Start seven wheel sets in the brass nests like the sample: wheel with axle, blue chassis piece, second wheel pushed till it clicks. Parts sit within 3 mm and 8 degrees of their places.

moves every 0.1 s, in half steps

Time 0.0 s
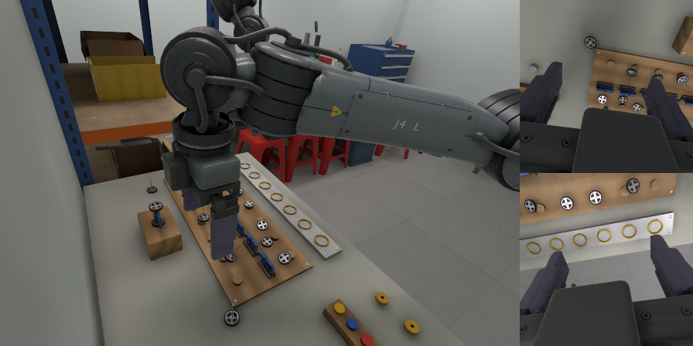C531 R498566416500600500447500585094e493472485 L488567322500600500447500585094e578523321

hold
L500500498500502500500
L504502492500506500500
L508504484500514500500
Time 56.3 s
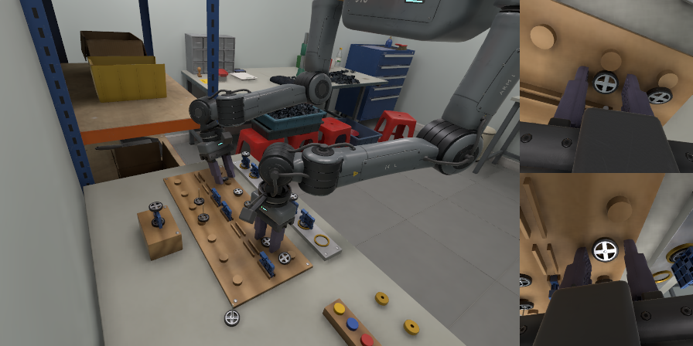C531 R485615424531593480566494574032e548550465 L516617364500600500567500425037e604551377

hold
hold
R500498500 L500496500500498500500
R500490500 L500484500500494500500
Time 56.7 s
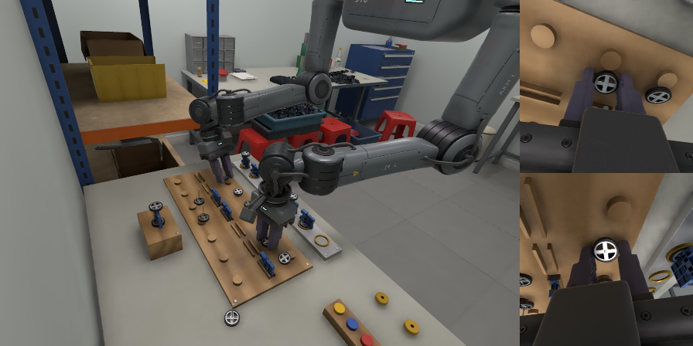C531 R485615424531593480567494574028e548550465 L516617364500600500568500426028e604551377

R500478502502502502500 L502470502500486500500
R504468504504504506500 L508460508500468500500
R512464506508506508500 L518456511500450500500
R520466509508508510500 L527462517500444500500
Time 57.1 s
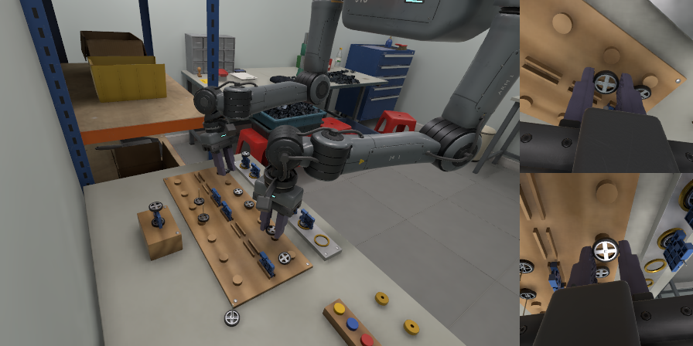C531 R487608425525595483570494572028e548551472 L519608366500600500586500449028e607552381

R528472513508508512500 L533472521500444500500
R536482515510510514500 L541482527500438498500
R545488517512512514500 L547490531500430498500
R549492519512512516500 L549494533500430500500
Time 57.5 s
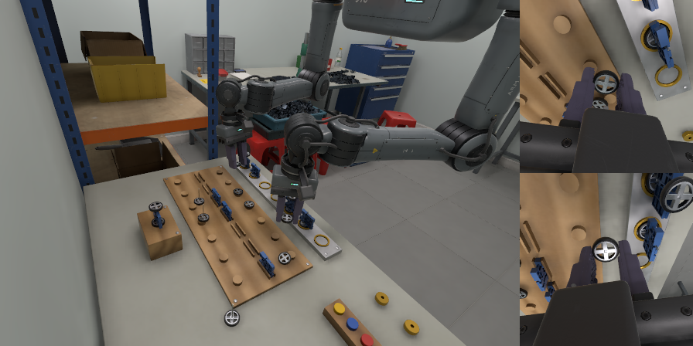C531 R496604429513599490576496565028e552552487 L528604372500600500600500497028e616552383

R549496519512512516500 L547496533500432500500e554498486
R547496517512510514500 L543496531500438500500e546496483
R541496517510508512500 L539496525500448500500e540494485
R532498515506506508500 L533498521502460500500e532494489
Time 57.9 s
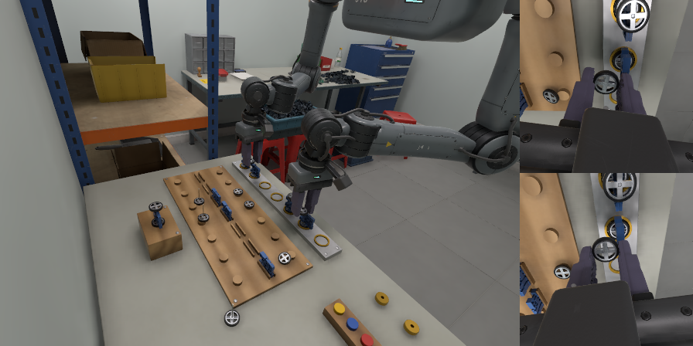C531 R505603433502600498581499559028e548550504 L538603378500600500592500540028e627551380

R526498509504504506500 L529498519502470500500e524496491
R518498505502504504500 L520498513500480498500e518498493
R508500504502502502500 L510500508500488498500
L504500504500494500500
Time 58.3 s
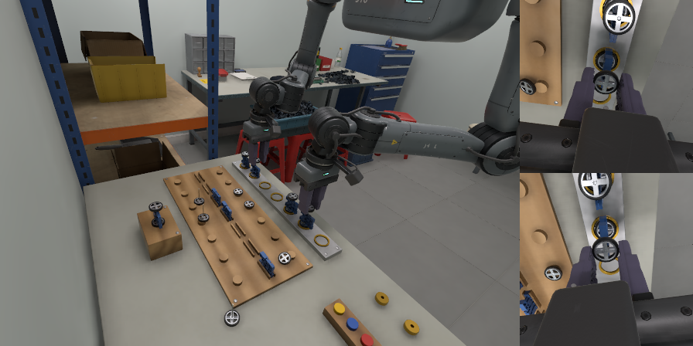C531 R509603434500600500582500557028e545548509 L542603381500600500585499552028e631550378

R500500500
hold
hold
R500506500 L498506500
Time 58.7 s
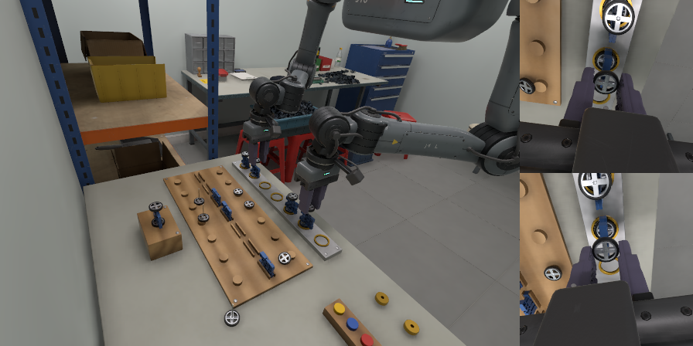C531 R509603434500600500582500558028e545548509 L542603381500600500585500553028e632550378

R500510500 L498512500
R500512500502500500500 L500512498
R500512500 L502512500
R500510500 L502512500
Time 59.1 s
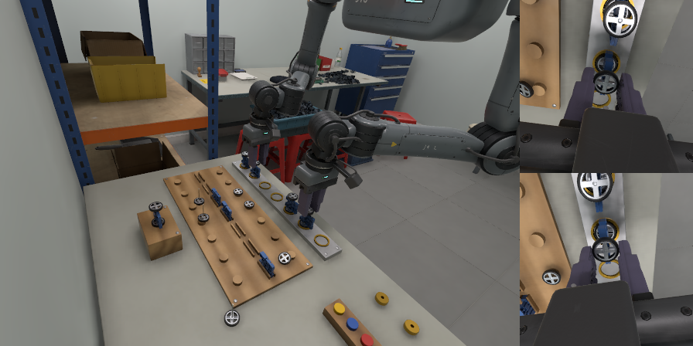C531 R509605434500600501582500557028e546549508 L541605381500600500585500553028e632550379

R502514502 L502514500
R504518504 L504518500
R504520504500500500500 L506522500
R504520504
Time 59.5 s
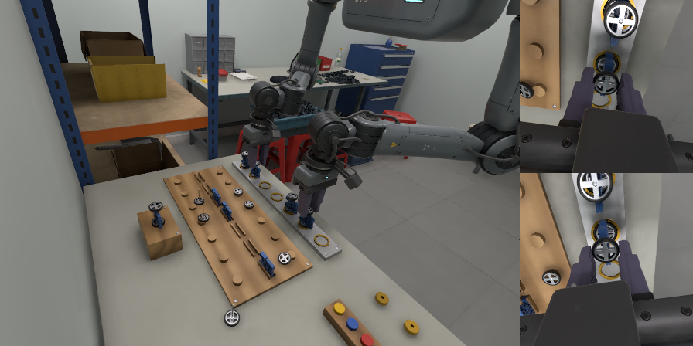C531 R509606434499600501582500557028e547549508 L541605381500600500585500553028e632550379

L506522500
hold
hold
L504510500
L502502500500500498510
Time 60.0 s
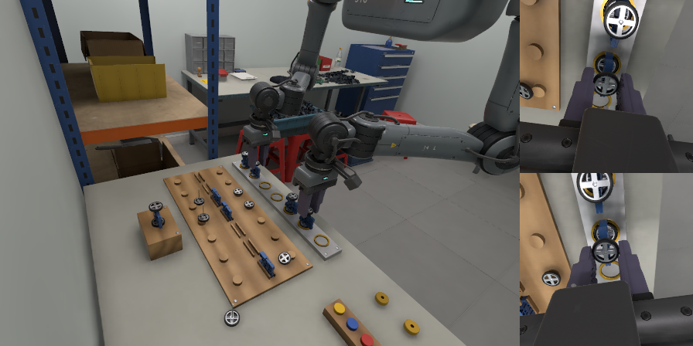C531 R509606434499600501582500557028e547549508 L541606381500600500585500553028e632550379

L502500500500500500508
hold
hold
hold
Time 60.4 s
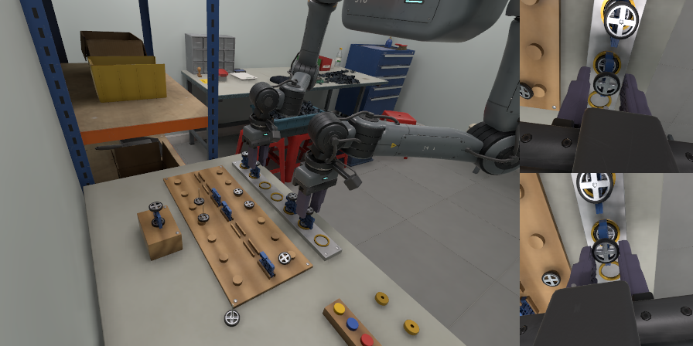C531 R509606434499600501582500557028e548549508 L541606381500600500585500553036e632550379

hold
hold
L502492500
L502484500
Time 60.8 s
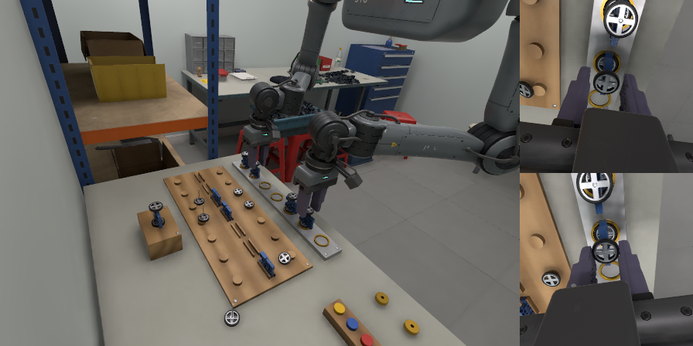C531 R509606434499600501582500557028e548549508 L541604381500600500585500553036e632550379

L502484500
L502488500
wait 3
L502500500500500500464
hold
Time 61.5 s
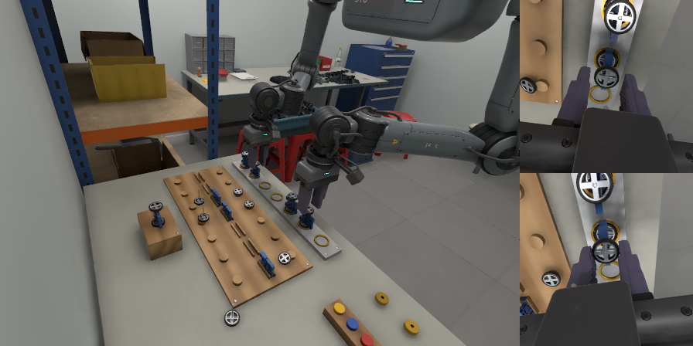C531 R509606434499600501582500557028e548549508 L541602381500600500585500553036e632550379

hold
hold
hold
hold
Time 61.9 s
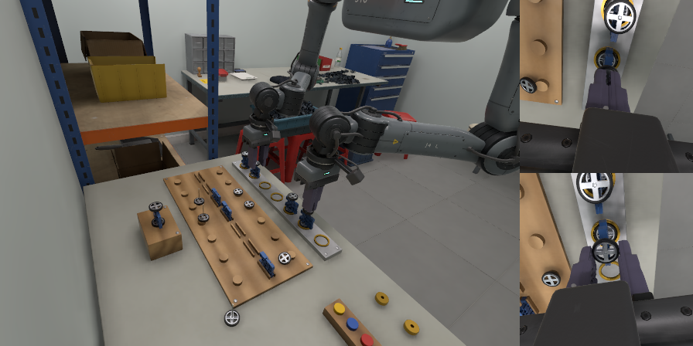C531 R509606434499600501582500557028e548549508 L541602381500600500585500553000e632550379

hold
hold
L500502500
L500504500
L502506500
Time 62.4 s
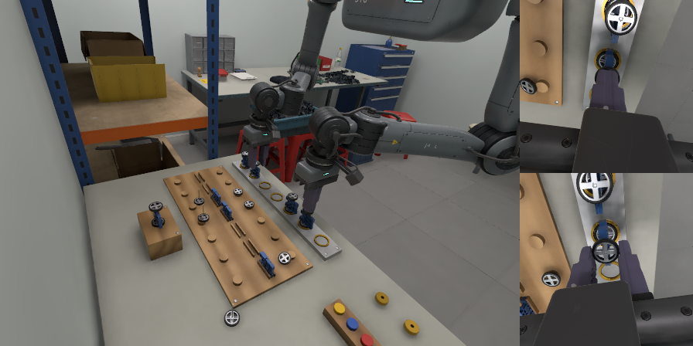C531 R509606434499600501582500557028e548549508 L541603381500600500585500553000e632550379

L502506500
L504508502
L504512500
L506518500
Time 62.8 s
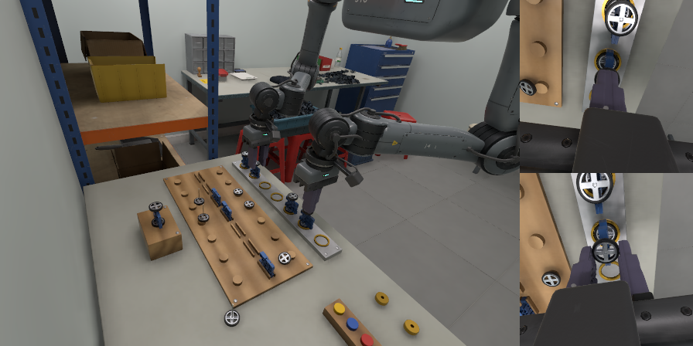C531 R509606434499600501582500557028e548549508 L541603381499600500585500553000e632550379

L508524502
L508526502
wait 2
R504510504 L506518502
R504506502 L506512502
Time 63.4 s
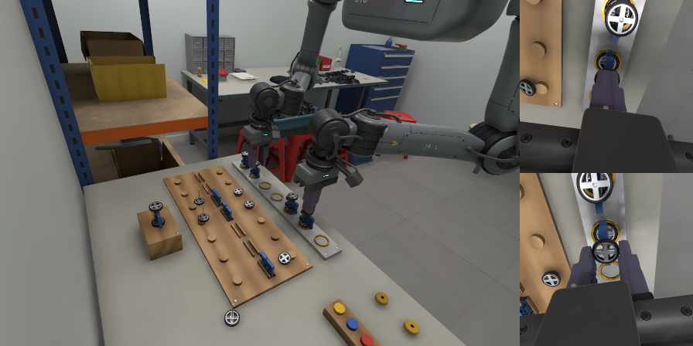C531 R509606434499600501582500557028e547549508 L541604381499600500585500553000e632550379

R502502500 L504504500
R502500500500500500510 L502498500
R502500500
hold
